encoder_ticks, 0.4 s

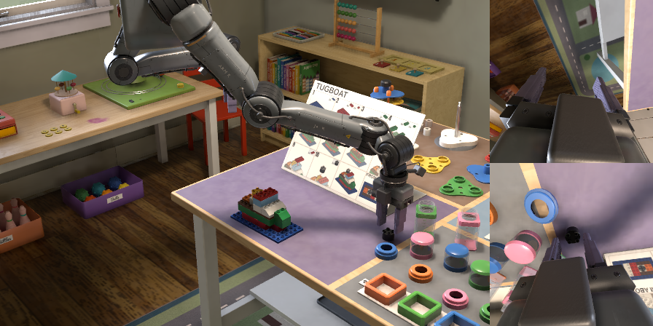R joints 31 3 21 49 40 -77 91, 540 -414 44, 0 0 -100, -52 86 0, 45. L joints -33 -2 9 131 19 -99 -27, 233 315 139, 0 0 -100, 0 -100 0, 94. Torso joints 625. Base. Camera -49 -1820 952, 14 89 -44, 99 -17 -3
2401,2077,2284,2610,2499,1175,3081,45,1676,2020,2150,3539,2259,924,1738,94,625,0,0,2048

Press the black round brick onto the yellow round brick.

2407,2072,2307,2578,2478,1211,3090,45,1676,2020,2150,3539,2259,924,1738,94,625,0,0,2048
